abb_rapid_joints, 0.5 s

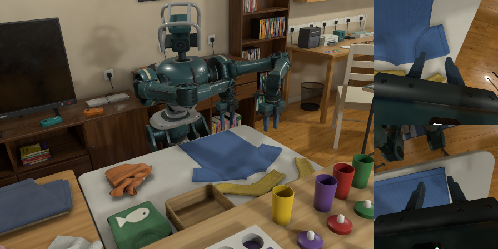R joints 96 -12 -94 105 95 -83 115, 233 130 814, 0 0 -100, -2 100 0, 47. L joints 107 40 -103 95 -77 87 -127, 488 189 877, 1 0 -100, -1 100 0, 42. Torso joints 251. Base. Camera 1433 -692 1496, -81 40 -42, 47 88 -6
T_ROB_R: MoveAbsJ [96.2,-12.0,-94.2,104.9,94.5,-83.3,115.1], vmax, fine, tool0;
T_ROB_R: g_MoveTo 47.0;
T_ROB_L: MoveAbsJ [107.2,40.3,-103.1,94.7,-77.4,87.1,-127.0], vmax, fine, tool0;
T_ROB_L: g_MoveTo 41.8;
Set_torso [250.6];
Set_base [0.0,0.0,0.0];

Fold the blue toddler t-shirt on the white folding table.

T_ROB_R: MoveAbsJ [95.2,-12.6,-95.6,104.4,93.3,-82.4,115.3], vmax, fine, tool0;
T_ROB_R: g_MoveTo 34.2;
T_ROB_L: MoveAbsJ [101.4,42.6,-107.8,95.6,-82.8,79.2,-128.5], vmax, fine, tool0;
Set_base [-0.3,0.0,0.0];
